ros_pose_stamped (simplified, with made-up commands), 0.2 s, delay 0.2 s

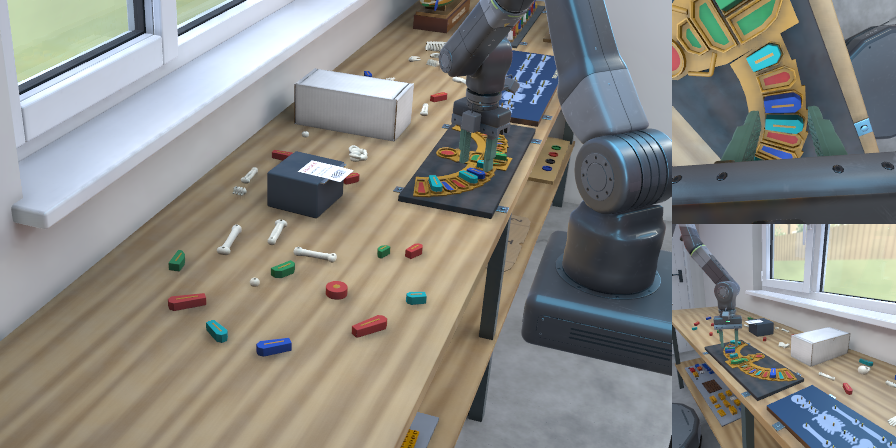R 362 -373 57, 0 0 -100, -93 38 0, 48. Base. Camera 35 1392 833, 30 -83 -47, -94 -35 3
pose: {position: {x: 0.3623, y: -0.3733, z: 0.0573}, orientation: {x: -0.558, y: 0.830, z: -0.001, w: 0.000}}
gripper: {position: 0.0478}
base: {forward: 0.0000, left: 0.0000, turn_left: 0.000}

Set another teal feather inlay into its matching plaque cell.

pose: {position: {x: 0.3959, y: -0.2800, z: 0.0830}, orientation: {x: -0.555, y: 0.832, z: -0.001, w: 0.000}}
gripper: {position: 0.0578}
base: {forward: 0.0000, left: -0.0001, turn_left: 0.000}
